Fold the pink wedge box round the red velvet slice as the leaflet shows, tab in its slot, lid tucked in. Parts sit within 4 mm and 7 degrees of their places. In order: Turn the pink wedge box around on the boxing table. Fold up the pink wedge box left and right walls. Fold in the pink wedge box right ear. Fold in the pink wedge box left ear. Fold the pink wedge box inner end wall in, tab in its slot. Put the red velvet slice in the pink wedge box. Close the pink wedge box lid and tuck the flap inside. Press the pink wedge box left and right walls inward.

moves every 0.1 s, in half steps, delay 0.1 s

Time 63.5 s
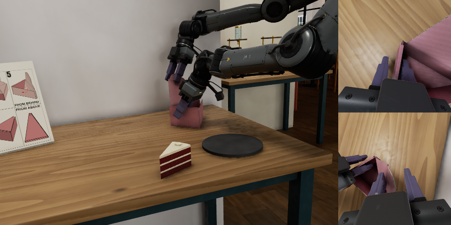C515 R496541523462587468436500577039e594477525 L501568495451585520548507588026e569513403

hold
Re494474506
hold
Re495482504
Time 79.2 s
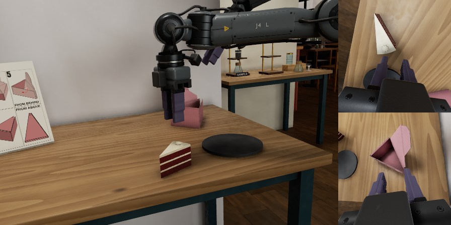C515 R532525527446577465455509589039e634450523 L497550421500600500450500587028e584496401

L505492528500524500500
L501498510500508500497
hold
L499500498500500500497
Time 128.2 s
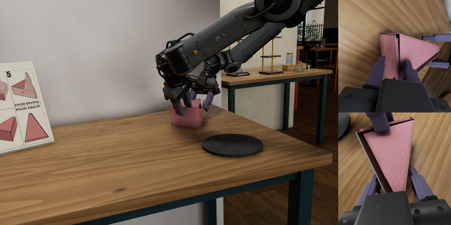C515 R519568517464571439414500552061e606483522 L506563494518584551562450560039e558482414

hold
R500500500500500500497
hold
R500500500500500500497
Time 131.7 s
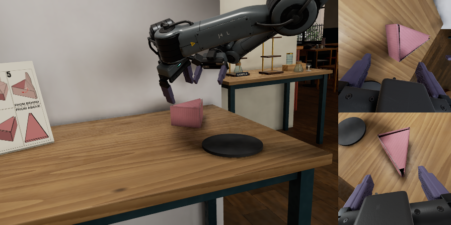C515 R531545529463571440415500552094e603487510 L503544480518584551563450560094e564489413

L511510515490488501460
L523518532478476505460
R503500501 L533520542475474506460
L530518541475472506500
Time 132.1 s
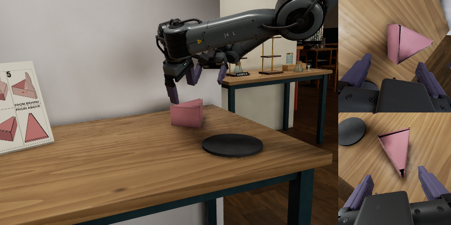C515 R531545529463571440414500552094e603487510 L507546484511589544556458571094e568492414

L527518537477472506460
L529518537477474506467
L531518536475474506500
L529516537475472506500
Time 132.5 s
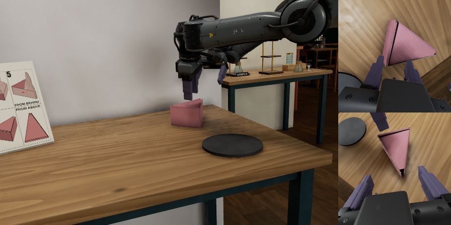C515 R531545529463571440414500552094e603487510 L513550492500596527541475588040e573495414

L529516537477472506500
L528518535477474506500
L526528529479478507500
L520534523485482505500
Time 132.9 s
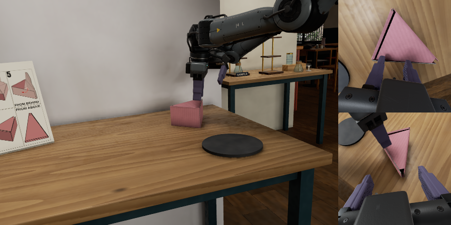C515 R531545529463571440414500552094e603487510 L519554499493599510524492597040e572490420

L510530511492490503500
L501520504
L500512500
hold
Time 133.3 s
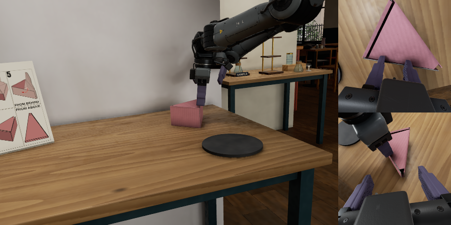C515 R531544529463571440414500552094e603487510 L521560502489599502516500599040e572485426

hold
L502504499
L504504499
L506504498
L506504500
hold
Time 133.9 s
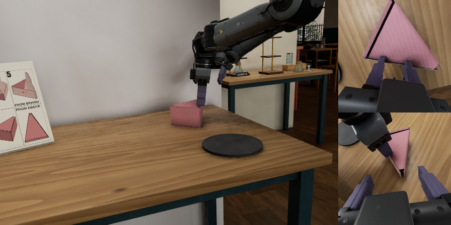C515 R531545529463571440414500552094e603487510 L522560502489599502516500599040e572485426

L504504499
hold
hold
R482506491497504499460
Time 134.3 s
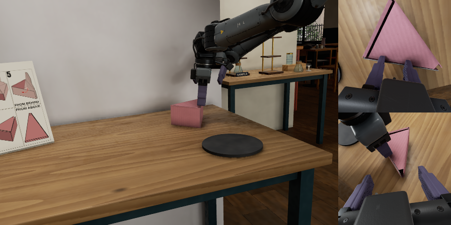C515 R531544529463571440414500552094e603487510 L522560502489599502516500599040e572486425

R461512485496508499460e508514487
R455516483494512500460
R455514483494512502500
R455514483496512501500
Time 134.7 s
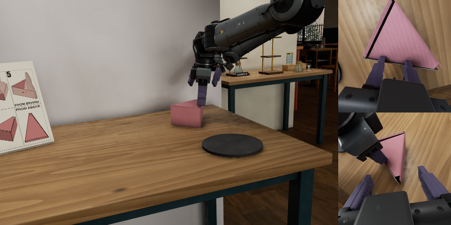C515 R524546526461569439417502556094e605489509 L522560502489599502516500599040e572486425

R455514483496512501460
R455514483496512499461
R455516485496512499500
R458518482496510501500
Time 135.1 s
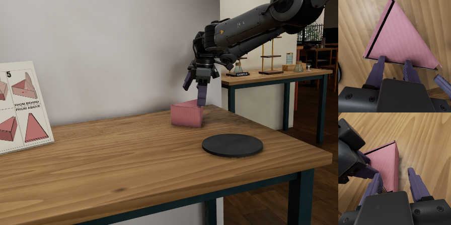C515 R514550522455567440422504563054e605488510 L522560502489599502516500599040e572486425

R466522480496508501500
R481526481498506501500
R493528485
R499524490
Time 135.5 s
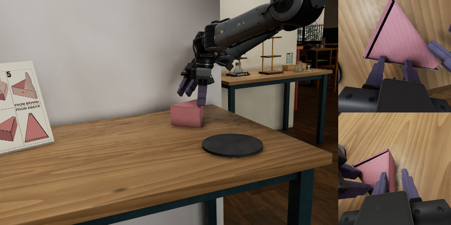C515 R506554518452565441426505567030e603486512 L522560502489599502516500599040e572486425

R499512498
R498506501
R501506502
R501506502
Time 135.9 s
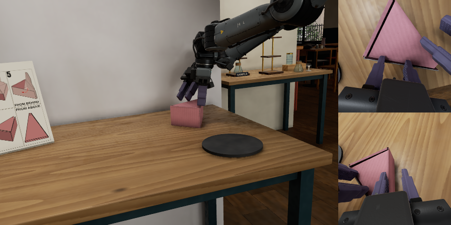C515 R506557517451565442426505567030e603485514 L522560502489599502516500599040e572486425

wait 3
L504504499
R502502499
L506504500
R501502502
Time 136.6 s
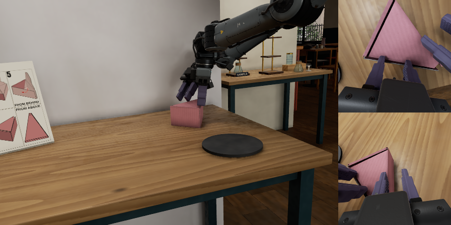C515 R506558518451565441426505567029e603484515 L522560502489599502516500599040e572486425

hold
R501502502
hold
hold
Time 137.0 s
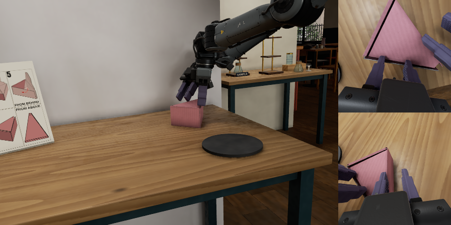C515 R505558518451565441426505567030e603483516 L522560502489599502516500599040e572486425

L506504498
L508504499
hold
L508504497
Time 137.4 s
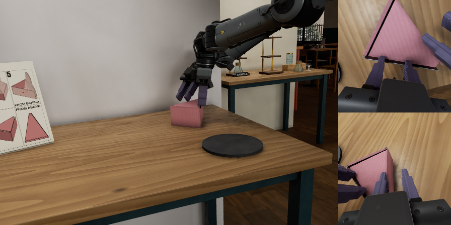C515 R505558518451565441426505567030e603483516 L523560502489599502516500599040e573486425

hold
R503502501 L506504498
R513492506502498499500
R525486513505496496500
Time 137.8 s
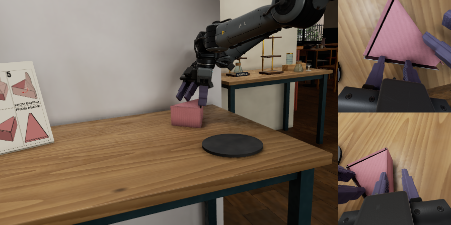C515 R506558518451565441426505567030e603483516 L523560502489599502516500599040e573487425

R539490515511492494500 L504504499
R545498517513486494500
R550502517515484493500
R551502521514484491500
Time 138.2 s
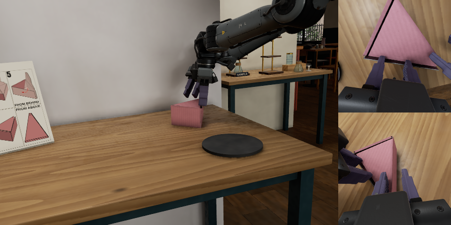C515 R514556522459572444421503562030e606488512 L523560502489599502516500599040e573487425

R552502517514484491500
R551502519514486491500
R550504517514486491500e510514484
R547506516514486491500
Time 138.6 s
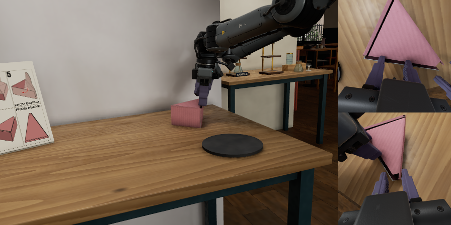C515 R526556526470580448415502553030e608492510 L523560502489599502516500599040e573487425

R528514503509490495500
R508522493
R500516494500498500500
R499506498
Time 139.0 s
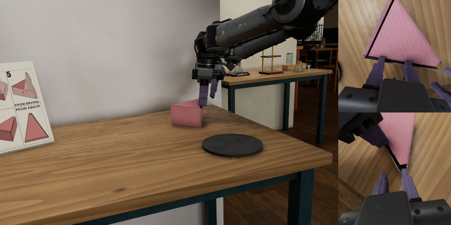C515 R530560526475584451412502548030e610494508 L523560502489599502516500599040e573487425

R500500500
hold
R500500500500500500540
R494498500500500500540 L502502499
R485494499500500500540 L500500500
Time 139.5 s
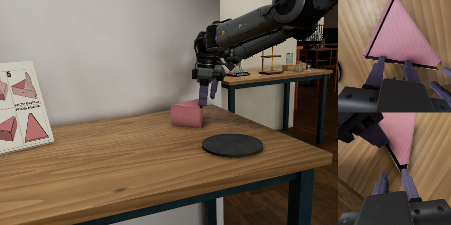C515 R530560526475584451412502548030e610494509 L523560502489599502516500599040e573487425

R480490498500500500540 L498498501
R480492498500500500540 L496498499
R482498496498500501529 L496500499
R482502491497500503500 L496500501
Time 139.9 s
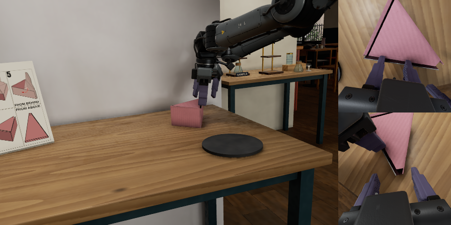C515 R527558526475584451412502548074e608492510 L523560502489599502516500599040e573486425

R485510488493500504500
R489520485491500505500
R490524482490502508500
R490522482490502508500
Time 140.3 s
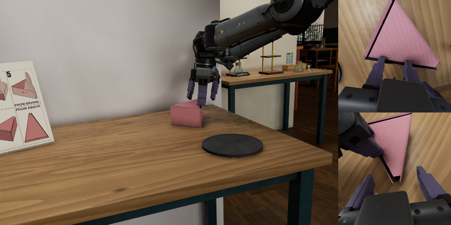C515 R523561524473581447412502547088e608490513 L522560502489599502516500599040e572486425

R490522482490500508500
R488520483490500508500
R491520484489500506500
R491520484491500505500e492482515
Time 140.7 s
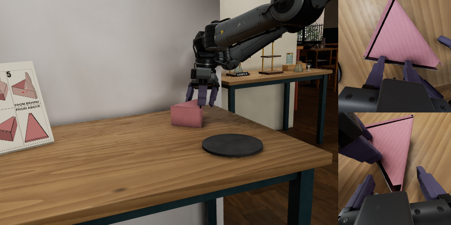C515 R521565520468574441412500548088e607487517 L522560502489599502516500599040e572486425

R493512492495500504500
R497504497
hold
L500500500
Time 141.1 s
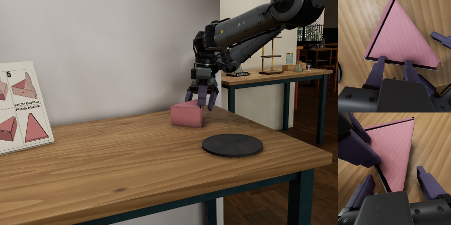C515 R520568517467571438412500547088e606484519 L522560502489599502516500599040e572486425

R502500499500500500497
hold
hold
hold
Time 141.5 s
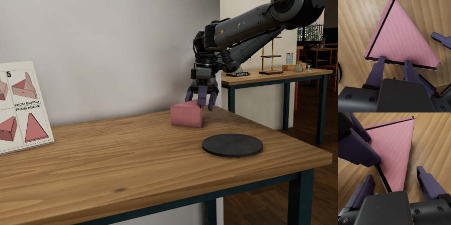C515 R520568517467571438412500547088e606485519 L522560502490599502516500599040e572486425

R500500500500500500497
hold
R500502500500500500497
hold
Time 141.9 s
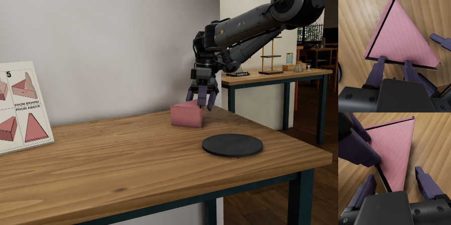C515 R520568517467571438412500547082e606485519 L522560502490599502516500599040e572486425

R498500501500500500497
hold
R500498500500500500497
hold
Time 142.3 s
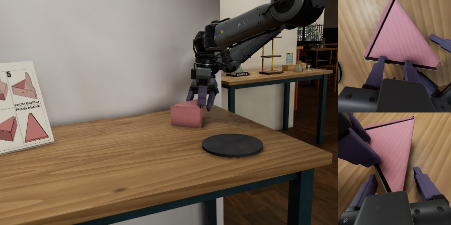C515 R520568518467571438412500547076e606484519 L522560502490599502516500599040e572486425

R500500500500500500497
hold
R500500500500500500497
hold
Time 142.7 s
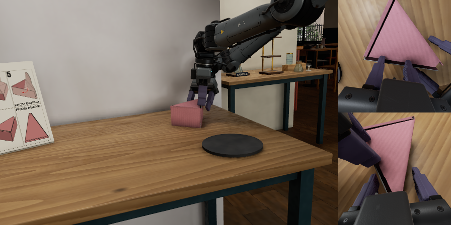C515 R520568518467571438412500547070e606484519 L522560502490599502516500599040e572486425

R500500500500500500497
R500500500
R500500500500500500497
hold
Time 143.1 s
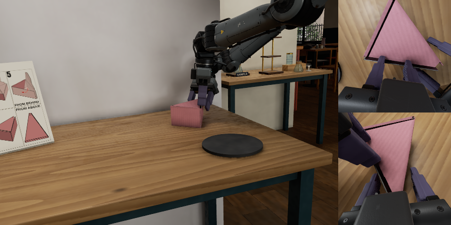C515 R520568518467571438412500547064e606484519 L522560502490599502516500599040e572486425

R500500500500500500497
R500500500
R500500500500500500497
hold
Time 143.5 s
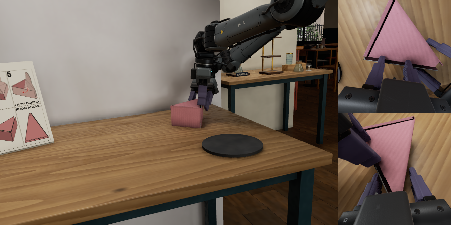C515 R520568518467571438412500547058e606484519 L522560502490599502516500599040e572486425

R500500500500500500497
hold
R500500500500500500497
hold
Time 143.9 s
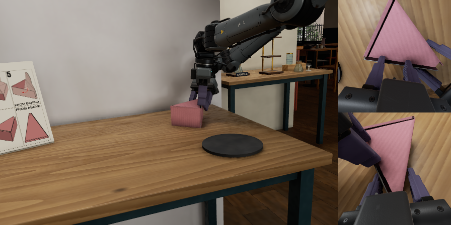C515 R520568518467571438412500547053e606484519 L522560502490599502516500599040e572486425

R500500500500500500497
hold
R500500500500500500497
hold
R500500500500500500497
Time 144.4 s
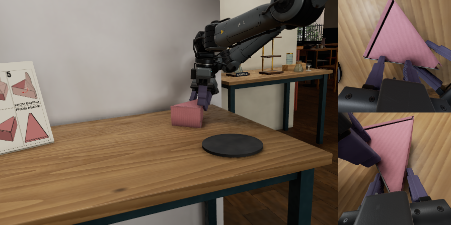C515 R520568518467571438412500547048e606484519 L522560502490599502516500599040e572486425

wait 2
R500500500500500500540 L496484495500500500540
R500500500500500500540 L494468487500500500540
R500500500500500500540 L496460474500500500540
R500500500500500500540 L495456460500500500540
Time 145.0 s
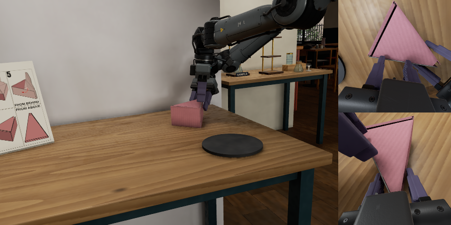C515 R520568518467571438412500547048e606484519 L522555501489599502516499599040e573488423

R500500500500500500539 L494458449497500499540
R501496502 L493458446497500499540
R506472511 L493456446500500500530
R514448516 L494460449
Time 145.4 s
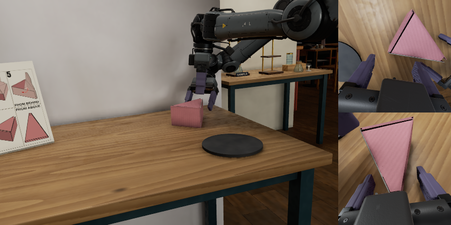C515 R520568518467571438412500547088e606484519 L520547491490599502516500599078e576495416

R524428509e510530465 L496478470
R529418499e499524452 L499494490
R530430494e484506453
R524442496e470486453
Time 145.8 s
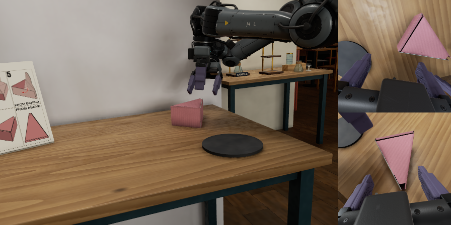C515 R525551520466571438412500548094e607490512 L520541484490599502516500599094e579499412

R520446496500500500500e452470438
R516462492e453466440
R510486491497498499500e477482468
hold
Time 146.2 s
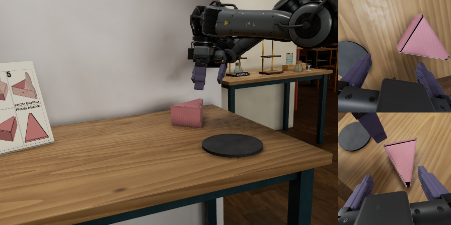C515 R529542519465571439412499548094e599485500 L519541484490599502516500599094e578499412

hold
hold
hold
hold
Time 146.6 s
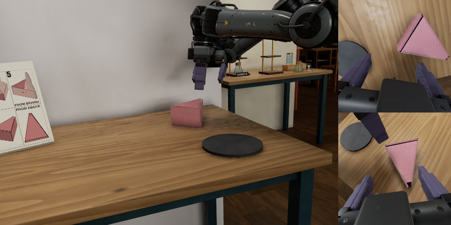C515 R529542519466571438412500548094e598484499 L520541484490599502516500599094e578499412

hold
hold
hold
hold
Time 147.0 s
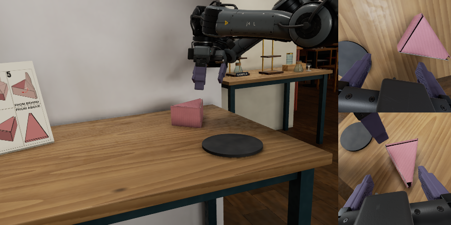C515 R529542519466571438412500548094e598484499 L520541484490599502516500599094e578499412

hold
hold
hold
hold
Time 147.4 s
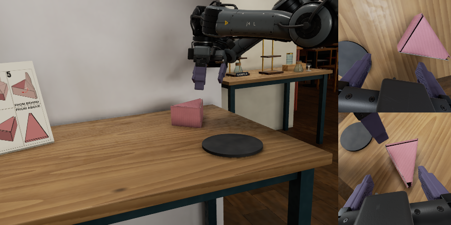C515 R529542519466571438412500548094e598484499 L520541484490599502516500599094e578499412

done
